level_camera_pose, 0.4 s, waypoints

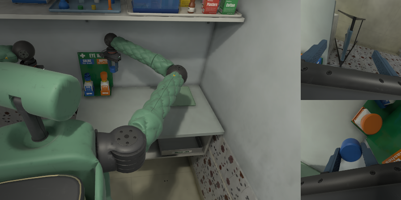R -221 725 1225, 0 100 0, -88 0 48, 47. L -551 635 841, 0 100 0, -98 0 -19, 110. Camera 957, 4 63 78, 100 -6 0
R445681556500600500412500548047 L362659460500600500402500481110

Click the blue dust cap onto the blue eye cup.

R404676552500600500420500559038
